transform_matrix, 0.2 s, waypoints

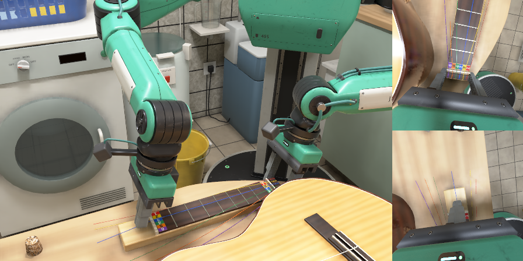R 778 -194 37, 17 -19 -97, -76 -65 0, 0. L 589 36 23, 17 -20 -96, -77 -64 0, 56. Camera 1240 54 566, -80 -25 -54, -30 96 0
right matrix: 0.631 -0.757 0.171 0.778 -0.732 -0.653 -0.194 -0.194 0.259 -0.002 -0.966 0.037; gripper: 0.000
left matrix: 0.618 -0.767 0.172 0.589 -0.740 -0.642 -0.202 0.036 0.266 -0.002 -0.964 0.023; gripper: 0.056

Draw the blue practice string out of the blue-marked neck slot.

right matrix: 0.628 -0.759 0.169 0.778 -0.734 -0.651 -0.195 -0.194 0.258 -0.002 -0.966 0.036
left matrix: 0.619 -0.767 0.171 0.589 -0.740 -0.642 -0.202 0.036 0.265 -0.002 -0.964 0.024; gripper: 0.046
